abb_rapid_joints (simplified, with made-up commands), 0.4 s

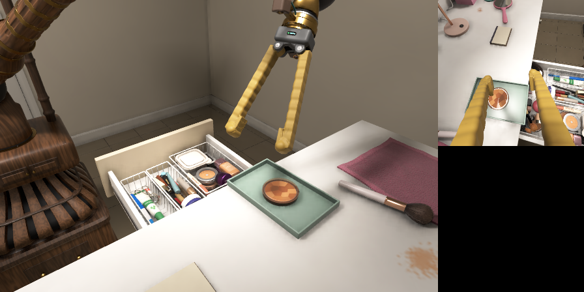R joints -37 53 49 -38 92 -70, 997 480 1006, 20 -61 -76, -94 -34 2, 87. Camera 1361 142 1296, -70 47 -54, 57 82 -3
MoveAbsJ [-36.5,53.0,49.3,-37.8,92.1,-70.1], v10, fine, tool0;
g_MoveTo 86.7;

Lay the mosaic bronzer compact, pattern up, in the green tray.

Stop;
